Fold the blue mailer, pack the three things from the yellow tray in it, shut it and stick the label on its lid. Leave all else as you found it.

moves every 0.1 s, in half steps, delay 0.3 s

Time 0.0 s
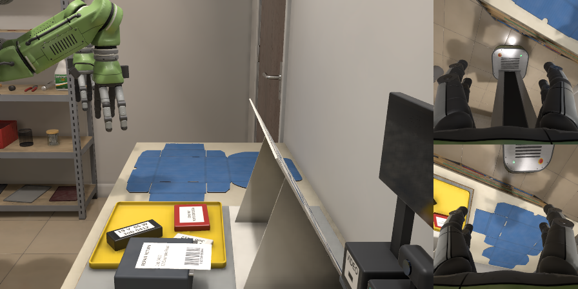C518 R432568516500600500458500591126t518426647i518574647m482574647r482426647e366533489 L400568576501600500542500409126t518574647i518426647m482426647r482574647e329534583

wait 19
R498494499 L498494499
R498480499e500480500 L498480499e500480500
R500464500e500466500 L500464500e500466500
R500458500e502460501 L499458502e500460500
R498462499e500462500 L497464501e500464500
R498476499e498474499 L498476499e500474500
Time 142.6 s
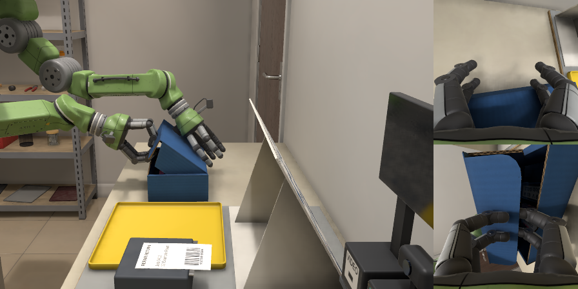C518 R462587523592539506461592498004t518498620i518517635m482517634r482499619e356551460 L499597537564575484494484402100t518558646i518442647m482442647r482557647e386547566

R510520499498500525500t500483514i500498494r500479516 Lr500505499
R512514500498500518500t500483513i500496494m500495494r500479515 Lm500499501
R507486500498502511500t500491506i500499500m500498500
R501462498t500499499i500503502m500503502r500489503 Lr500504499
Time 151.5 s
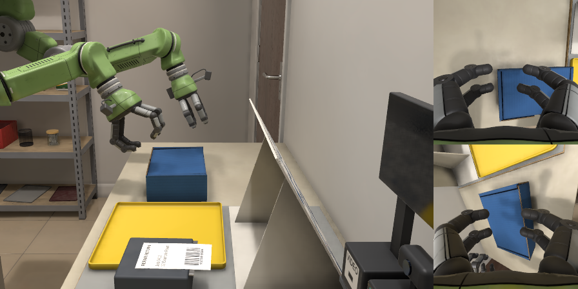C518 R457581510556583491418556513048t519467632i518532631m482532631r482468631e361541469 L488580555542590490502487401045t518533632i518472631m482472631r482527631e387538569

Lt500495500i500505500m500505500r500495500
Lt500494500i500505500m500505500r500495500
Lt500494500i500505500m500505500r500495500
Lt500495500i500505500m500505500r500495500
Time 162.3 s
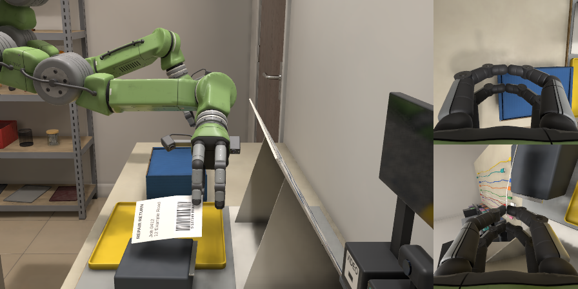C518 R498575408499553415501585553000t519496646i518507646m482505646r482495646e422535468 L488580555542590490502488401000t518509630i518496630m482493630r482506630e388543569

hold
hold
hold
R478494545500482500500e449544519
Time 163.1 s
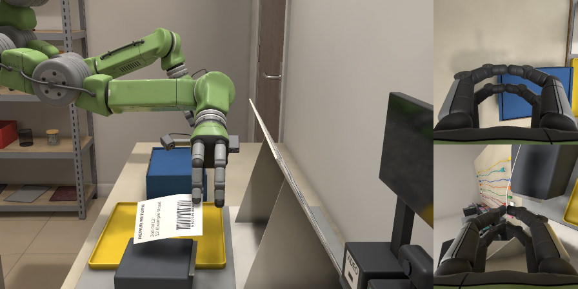C518 R497574412503553415498585553000t519496646i518507646m482505646r482495646e418539470 L489580554542590490502488401000t518509630i518496630m482493630r482506630e388543569

R444486604499456502500
R446486604499456502500
R450488606500456500500
R456490607503456495500
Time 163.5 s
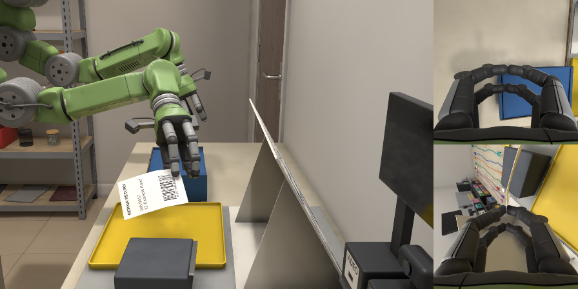C518 R486571435531553421481585549000t519496646i518507646m482505646r482495646e390549476 L488580555542590489502487401000t518509630i518496630m482493630r482506630e388543569

R462492609509458489500
R468498611514460483500
R476502613518460480500
R480504614519460479500
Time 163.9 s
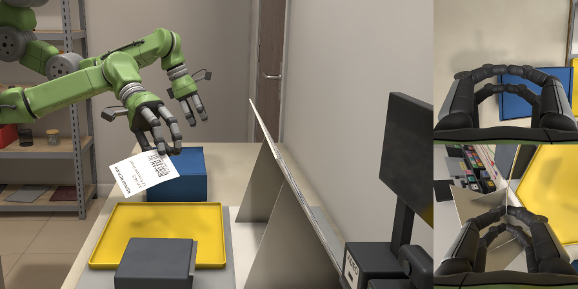C518 R476568458556553436467585541000t519496646i518507646m482505646r482495646e369551474 L488580555542590490502488401000t518509630i518496630m482493630r482506630e388543569

R483504613520460477500
R482506615520460477500
R481506617519460479500
R481504617519460479500
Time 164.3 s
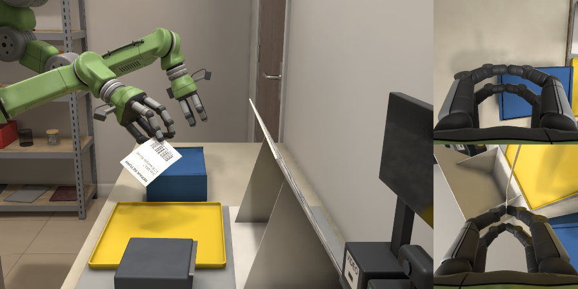C518 R471568483578549462466585541000t519496646i518507646m482505646r482495646e357551467 L488580555542590490502488401000t518509630i518496630m482493630r482506630e388543569

R482506615520460477500
R485506614521460478500
R484506612520460480500
R488504573512472486500
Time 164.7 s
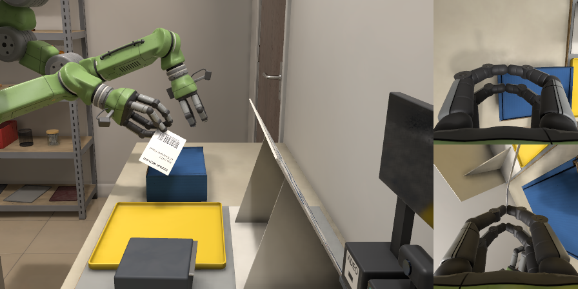C518 R467569512593537496468584543000t519496646i518507646m482505646r482495646e354553460 L488580555542590490502488401000t518509630i518496630m482493630r482506630e388543569

R491502528
hold
Lt500499499
hold
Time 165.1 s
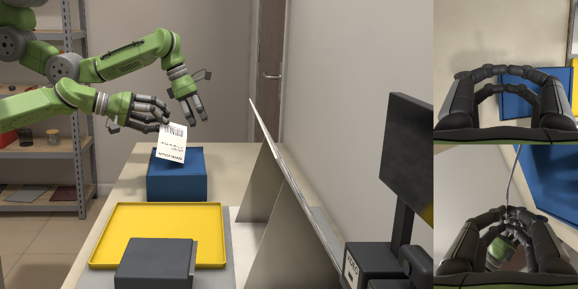C518 R465570531595524521469584545000t519496646i518507646m482505646r482495646e355556460 L488580555542590490502488401000t518509630i518496630m482493630r482506630e388543569

hold
R500500500
R503500499
hold
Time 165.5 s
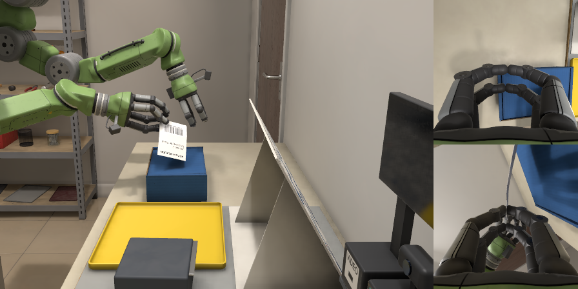C518 R465570531595524521468583545000t519496646i518507646m482505646r482495646e355556459 L488580555542590490502488401000t518509630i518496630m482493630r482506630e388543569

hold
hold
hold
hold
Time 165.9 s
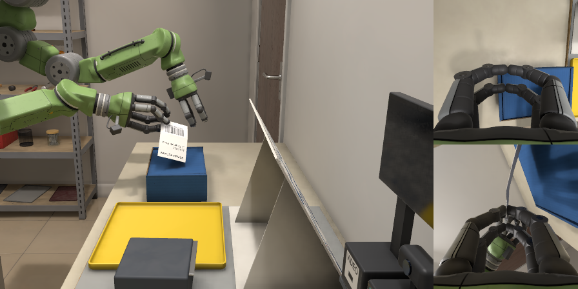C518 R465570531595524521468583545000t519496646i518507646m482505646r482495646e355556460 L488580555542590490502488401000t518509630i518496630m482493630r482506630e388543569

hold
R502506487
R506516476
R505526482
R501532498 L497498493501504503500
R497536512 L486498462507522514500
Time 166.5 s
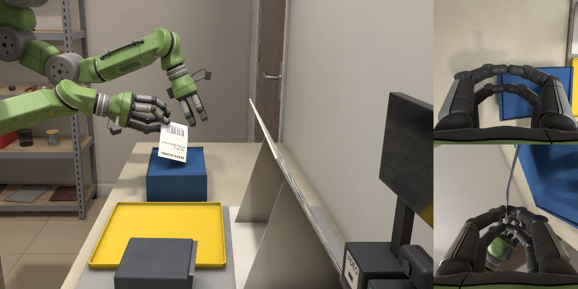C518 R466570530595524521468583545000t519496646i518507646m482505646r482495646e355556459 L488580555542590490502487401000t518509630i518496630m482493630r482506630e388543569

R493538522 L475498429517544525500
R492532523 L469498413521554530500
R493526522 L467498409521554533500
R492518519 L468498407520554532500r500499499
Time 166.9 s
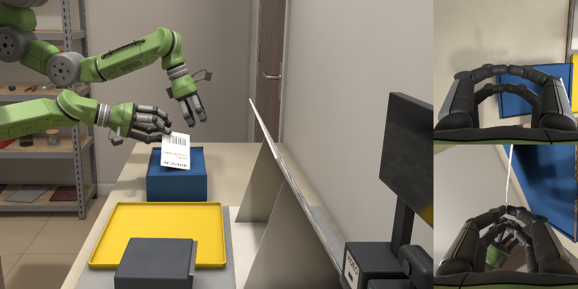C518 R466578530595524521468583545000t519496646i518507646m482505646r482495646e355558460 L486580549534593489491491401000t518509630i518496630m482493630r482506630e393540566

R493510514 L469502413518552531500
R495506508 L475516429513534520500
L480530444504516508500
L484540456501504503500r500498499
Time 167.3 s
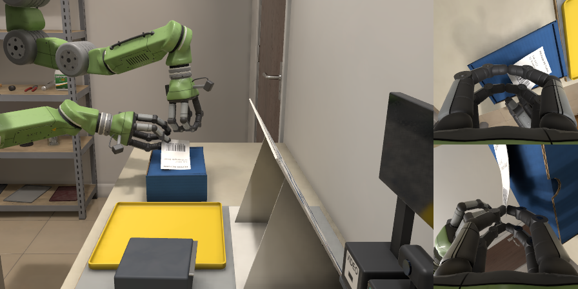C518 R465583534595524521469583545000t519496646i518507646m482505646r482495646e357559461 L480580532510599495457500410000t518509630i518496630m482493630r482506630e402533559

L486540462
L491526477498500499500
L497508493
hold
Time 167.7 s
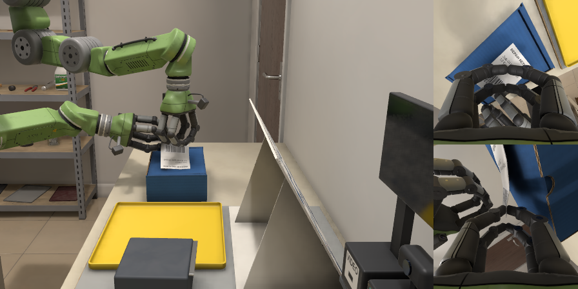C518 R465584535595524521468583545000t519496646i518507646m482505646r482495646e358560462 L475587518500600501443500418000t518509630i518496630m482493630r482507630e406530551

hold
Lt500498500
hold
hold
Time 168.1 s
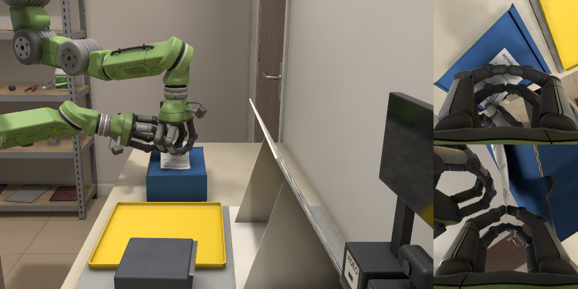C518 R465584535595524521468583545000t519496646i518507646m482505646r482495646e358560462 L475590515500600500443500418000t518509630i518496630m482493630r482507630e406532550

Lt500498499r500497499
hold
L499498502
hold
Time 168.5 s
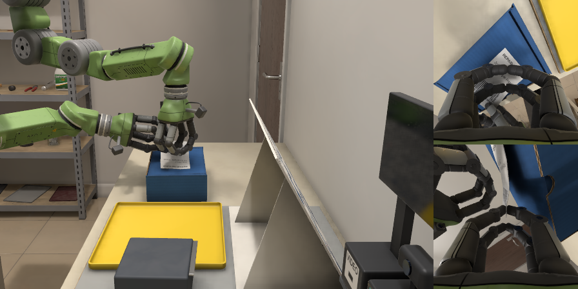C518 R465584535595524521468583545000t519496646i518507646m482505646r482495646e358560462 L475590515500600500443500418000t518508631i518496630m482493630r482507630e406532550

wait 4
L492522495
L488544490t500499499
L491542492
L497528498
L498522499
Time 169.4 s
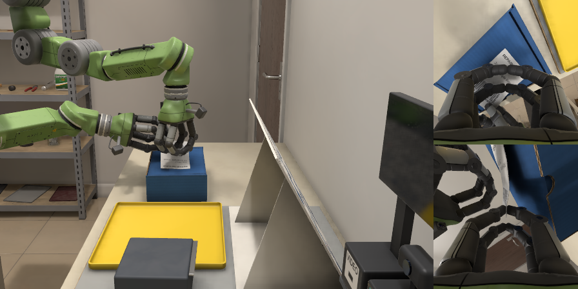C518 R465584535595524521468583545000t519496646i518507646m482505646r482495646e358560462 L474592515500600500443500418000t518508630i518496630m482493630r482506630e406533550

L497524501
R499496502501500498500 Lr500498499
Rt499512494i500483491m500481490r500519490 Lr500499500
Rt500504498i500494497m500493497r500507497 Lt500493496i500511493m500510495r500490495
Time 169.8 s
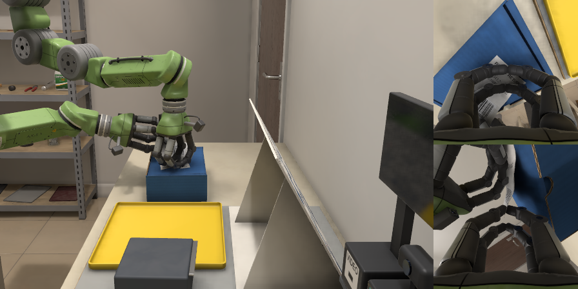C518 R465585535595525521468583545000t519496646i518507646m482505646r482495646e358560462 L474598513500600500443500418000t518509630i518496630m482494629r482506630e406535549

Rt500499500i500500501m500501500r500499500 Lt500487491i500519486m500519488r500482488
Rt500498500i500501500m500501500r500499500 L492518504t500484489i500522482m500523484r500478484
R499496504t500497500m500502500r500498500 Lr500477484
Rt500497500i500500499
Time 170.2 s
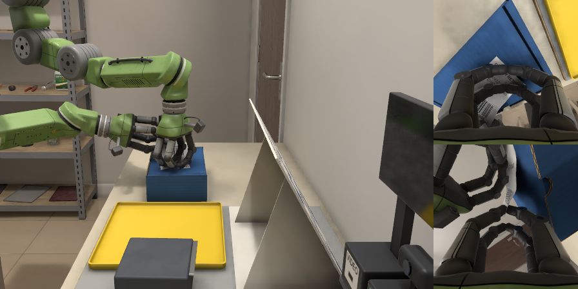C518 R464585535595524521468583546000t519496646i518508646m482505647r482494647e358560462 L474599513501600501443501418000t518508630i518496630m482494628r482506629e406535549

Rt500494500i500502498m500506499r500495499 Lm500523484
Rt499491500i500506498m500508499r500492499 Li500522483
Ri500505498m500508500r500493500 Lr500478484
Ri500504498 Lm500524483
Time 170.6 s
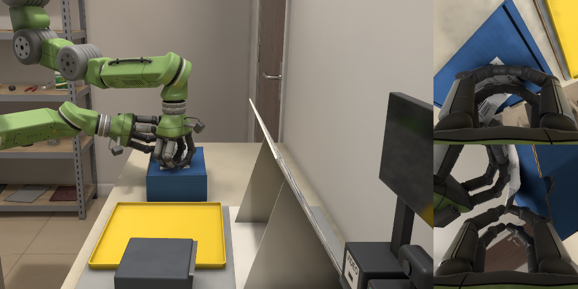C518 R465584535595524521469583546004t520493646i518513648m482507647r482492647e358560462 L474599513501600501442501418000t518507629i518497629m482494628r482504628e406535549

Lr500477484
Ri500500499
R497500501i500499500 Lt500489493i500517488m500519488r500482488
R488500500i500498500 L495516504t500494496i500511493m500514493r500488493
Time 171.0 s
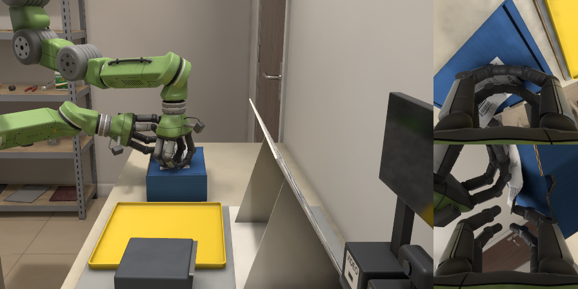C518 R465584535595524522469583546020t519485646i518521646m482515646r482485646e358560462 L474599513501600500443501418000t518507629i518497629m482494629r482504629e405536549

R475500498i500497501 Lt500498498i500505497m500507497r500494497
R460500495i500496500 Lt500502500i500499500m500502500r500499500
R452494493t500495500i500499499m500504500r500495500 Lt500498499i500504498m500506497r500494497
R454484475t500490500i500506498m500510500r500490500 Lt500491495i500513492m500514491r500485491
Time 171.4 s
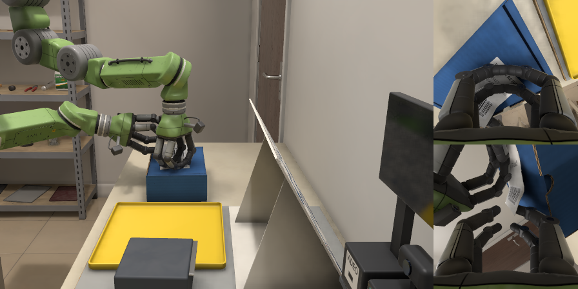C518 R464584535595524522469583546022t519484646i518522647m482516647r482484647e358560461 L474599513501600500443501418000t518507629i518497629m482494629r482504629e406535549

R463474454501500503500t500485500i500514498m500515500r500485500 Lt500485490i500521484m500522483r500477483
R478472435496504507500t500487500i500517498m500514500r500486500 Li500521484m500523483
R492474425491506513500i500514498e453474469 L494514506t500486491r500477484
R509478417483512522500i500509499e454486496 L492512519m500523484
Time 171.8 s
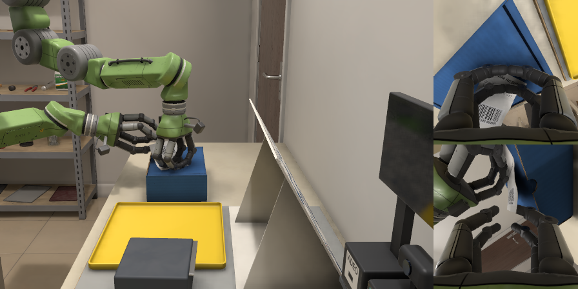C518 R455583531595524522469583545027t519480646i518523647m482519647r482481647e355558454 L474599513501600500443501418000t518508629i518497628m482495629r482505629e406536549

R522480412477516531500e466496526 L492512533t500486491
R529482412474516536500i500501500e483504548 L493512541t500485491i500522484m500524484r500476484
R528484413472516539500i500495500e505512561 L493512543
R527482415472516539500i500491500e528512564 L493512543m500523483
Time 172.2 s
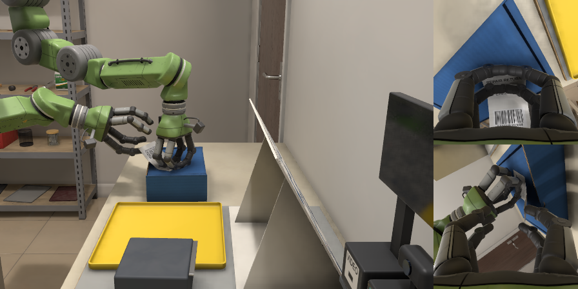C518 R454578515593535515462583541058t519467646i518541645m482532647r482467647e345553448 L474600514501600500443500418000t518507628i518497628m482495629r482505628e405536550

R527480412472516539500i500488500 L493514541r500476483
R528484410472518539500i500491500 L493514541
R529486416474518536500i500493501 L491512542
R520490451483510522500 L492512545e488516518
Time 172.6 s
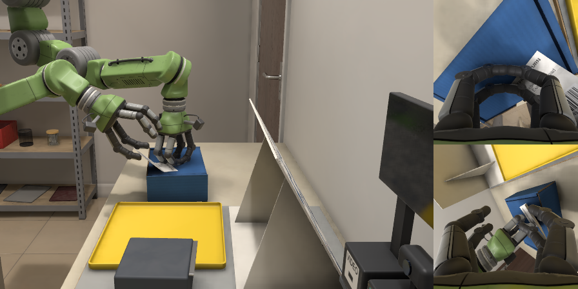C518 R461574493578562494442576531058t519467646i518541646m482533647r482467647e347555464 L473599523501600499443500418000t518506629i518497629m482495630r482505630e402538555

L493512541e490516515
R499498502497502501500 L493512529
L493508514
Ri500501500 L493480510t500495495i500511491m500512490r500487490
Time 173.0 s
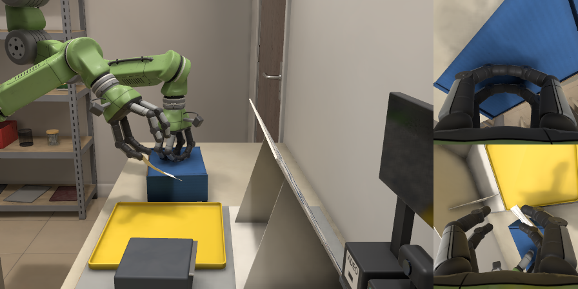C518 R465572478563574478430567526051t519467646i518534646m482533647r482467647e357554470 L472599529501600500443500418000t518506629i518497629m482495630r482505630e400539557

L494450513t500512501i500489500m500490499r500509500
Ri500502500 L494434532t500524503i500476503m500474502r500524502
Ri500502500 L488440554t500521503i500475504r500525503
Ri500502500 L486448569t500516503i500478503m500479503r500521503
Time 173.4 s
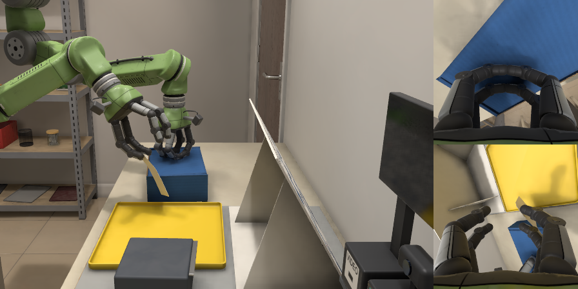C518 R465572478563574477430567526050t519467646i518533647m482533647r482467647e358554470 L472598533500600500443500418000t518506629i518497629m482495630r482505630e399539559

Ri500502500 L484450578t500507501r500511501
Ri500502500 L485452581i500493500
L485454581t500501499
L485454581e492484523
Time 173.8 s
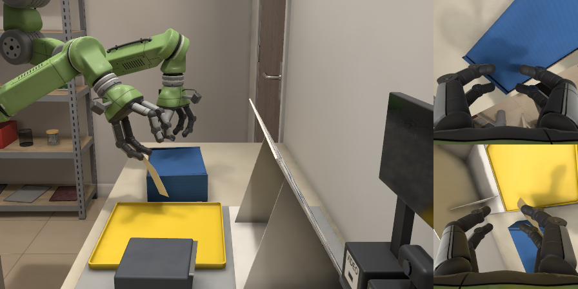C518 R465572478563574477430567526052t519467646i518535647m482533647r482467647e358554470 L470584545501600500443500418043t518531632i518472632m482470632r482529632e395534564

L487456575e496492521
L491472547e500496512
Le503498502
R498500499
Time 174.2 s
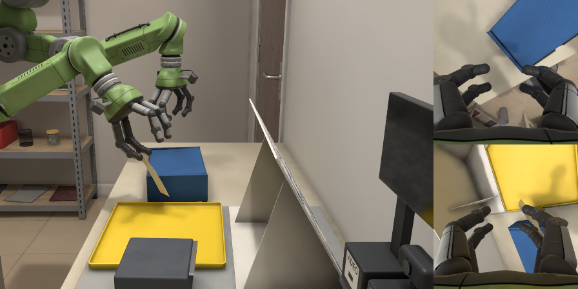C518 R465572478563574477430567526053t519467646i518536647m482533647r482467647e358554470 L467575560500600499443500418050t518533632i518467632m482467632r482533632e392531569

hold
hold
hold
hold
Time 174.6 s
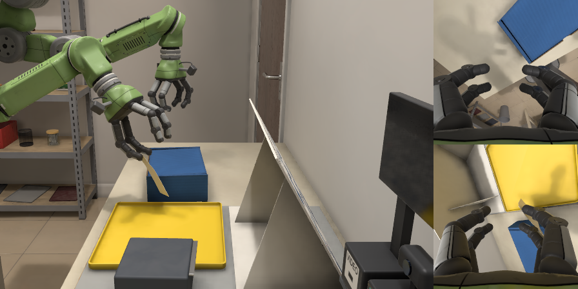C518 R465572478563574477430567526053t519467646i518536647m482533647r482467647e358555470 L466571566500600500443500418050t518533632i518467632m482467632r482533632e392530570

L497500501
hold
Ri500499500
hold
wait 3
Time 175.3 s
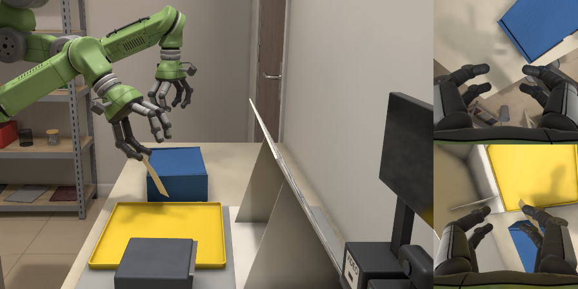C518 R465572478563574477430567526053t519467646i518536647m482533647r482467647e358555470 L466572566500600500443500418050t518533632i518467632m482467632r482533632e392530570

hold
R499476502 L508502498499496497500t500494499i500506499m500505499r500495499
R501454503 L517506497499492497500t500489499i500511499m500511499r500489499
R501444503 L521508497501490496500t500499499i500503499m500503499r500497499
R502446501 L521508497499490494500t500492496i500513494m500514494r500487494
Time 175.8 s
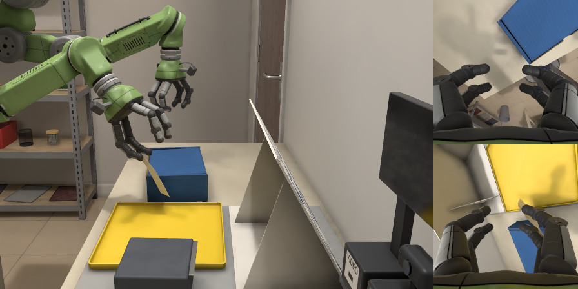C518 R465572478563574477430567526052t519467646i518536647m482533647r482467647e358555470 L466572566500600500443500418050t518533632i518467632m482467632r482533632e392530570

R503450507 L519506496500492493500t500496500i500504499m500504499r500496499
R506456513 L519506496500492493500t500496500i500504500m500504500r500496500
R510466528 L519506496499490494500
R516478544500498500500 L519508496499490494500t500500499i500504499m500505499r500495499
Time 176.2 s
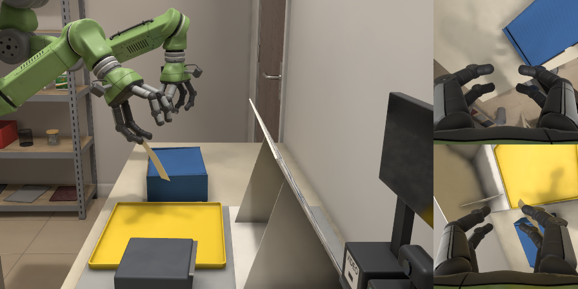C518 R466562479563574477430567526052t519467646i518536647m482533647r482467647e362552472 L471573565503600500448501414036t518526630i518475630m482475630r482525630e395532570

R523490556 L521508497500490493500t500493497i500514494m500514494r500486494
R524496561500498500500e523494513 L521508497501492496500t500501500i500500501m500500501r500500501e513514499
R525496564e535486523 L519506496501492496500t500501502m500496502
R524498566500496500500e541492529 L519506496500490493500e506504499
